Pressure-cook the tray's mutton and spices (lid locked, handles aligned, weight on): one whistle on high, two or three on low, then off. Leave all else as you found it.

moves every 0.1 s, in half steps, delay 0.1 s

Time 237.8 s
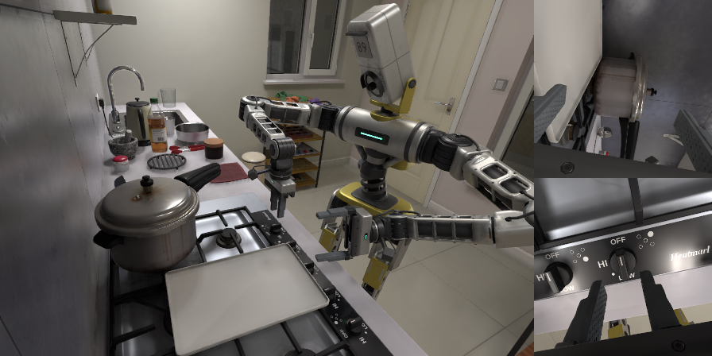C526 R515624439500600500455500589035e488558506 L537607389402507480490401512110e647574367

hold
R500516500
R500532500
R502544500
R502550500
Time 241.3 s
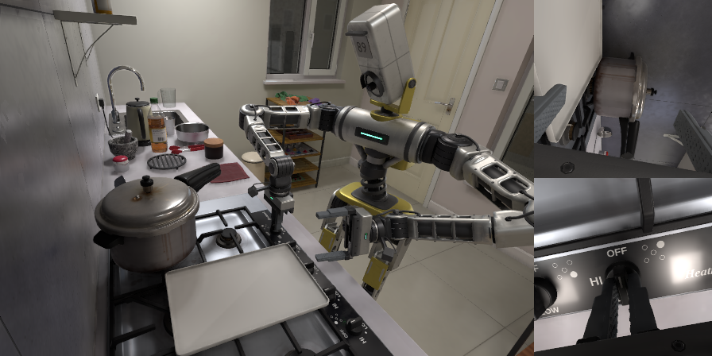C526 R515638439500600500445500584012e488565504 L537607389402507480490401512110e647574367

R502500498500430500500
R502500498500422500500
R502500498500418500500
R502500498500418500500
R502500498500418498500
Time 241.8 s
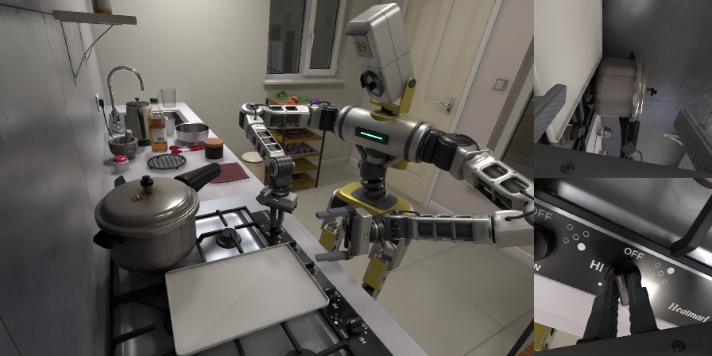C526 R515638439500600500405500530012e488565503 L537607389402507480490401512110e647574367

R502500498500420498500
R502500498500424498500e502496498
R502500498500434500500
R502500498500446500500
R503500497500466500500
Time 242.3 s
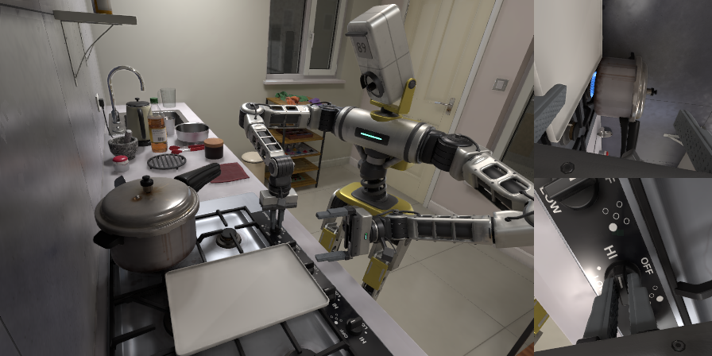C526 R515638439500600500405500469012e489564503 L537607389402507480490401512110e647574366

hold
hold
hold
hold
hold
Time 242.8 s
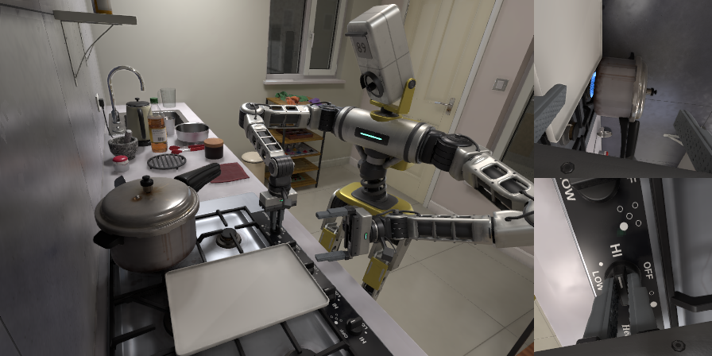C526 R515638439500600500411500455012e489564503 L537607389402507480490401512110e647574366

hold
hold
hold
hold
hold
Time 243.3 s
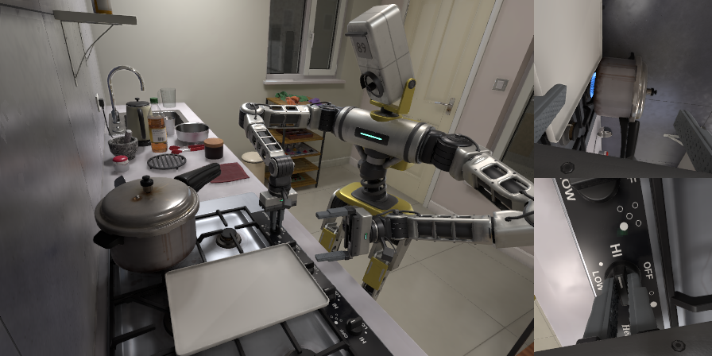C526 R515638439500600500411500455012e489564503 L537607389402507480490401512110e647574366

hold
hold
hold
hold
hold
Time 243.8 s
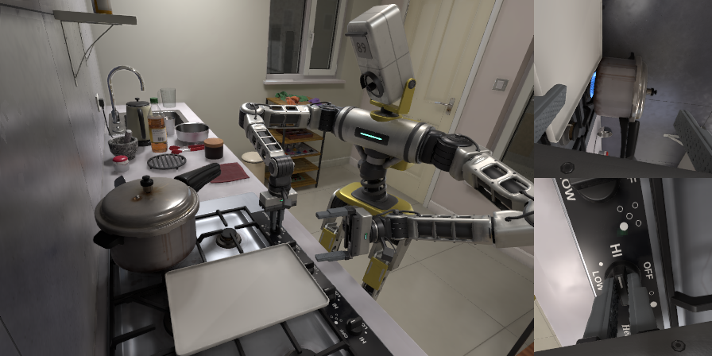C526 R515638439500600500411500455012e489564503 L537607389402507480490401512110e647574366

hold
hold
hold
hold
hold
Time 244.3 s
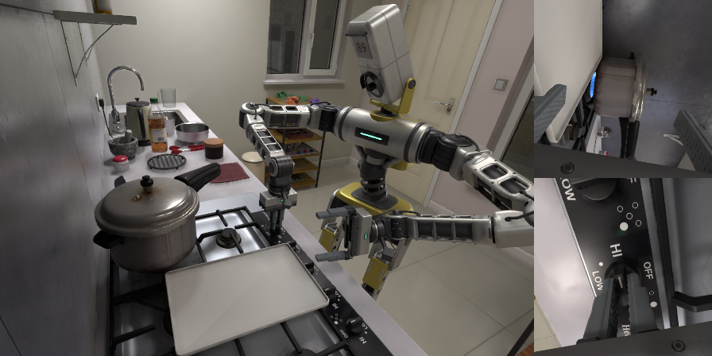C526 R515638439500600500411500455012e489564503 L537607389402507480490401512110e647574366

hold
hold
hold
hold
hold
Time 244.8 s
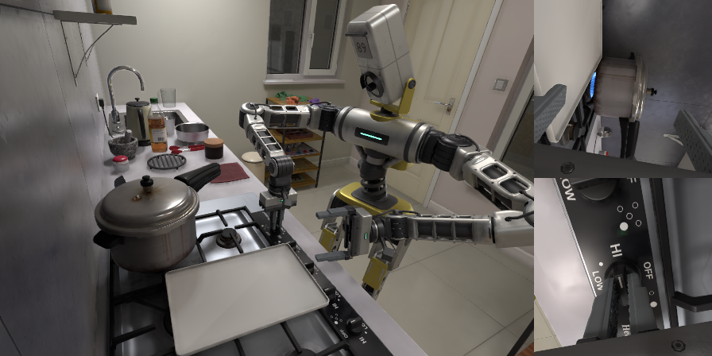C526 R515638439500600500411500455012e489564503 L537607389402507480490401512110e647574366

hold
hold
hold
hold
hold
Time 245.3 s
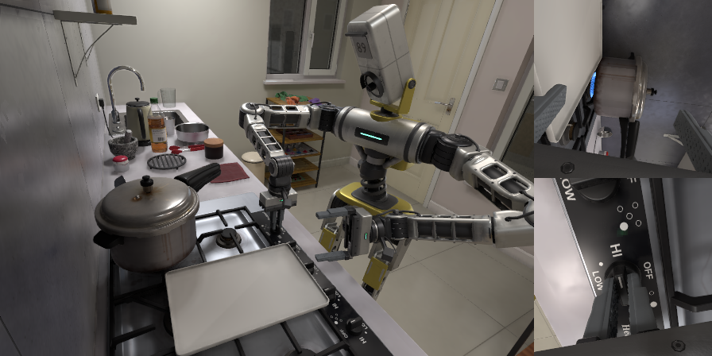C526 R515638439500600500411500455012e489564503 L537607389402507480490401512110e647574366

hold
hold
hold
hold
hold
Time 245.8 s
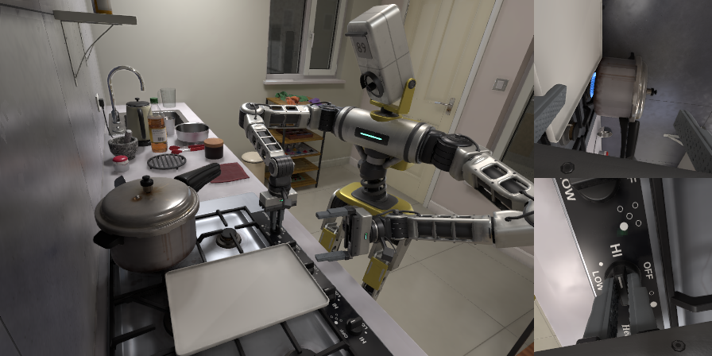C526 R515638439500600500411500455012e489564503 L537607389402507480490401512110e647574366

hold
hold
hold
hold
hold
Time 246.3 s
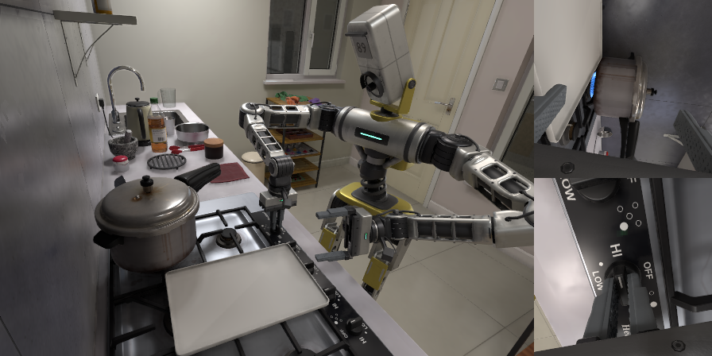C526 R515638439500600500411500455012e489564503 L537607389402507480490401512110e647574366

hold
hold
hold
hold
hold
